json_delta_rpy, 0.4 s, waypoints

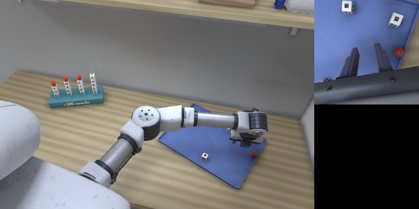R 825 -378 63, 40 9 -91, 20 -98 -1, 32. Base. Camera 91 -289 867, 69 26 -68, 36 -93 2

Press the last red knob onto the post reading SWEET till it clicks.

{"arm": {"position": {"x": -3.9, "y": -71.0, "z": -11.7}, "rotation": {"roll": -0.1, "pitch": -0.2, "yaw": -1.5}}}
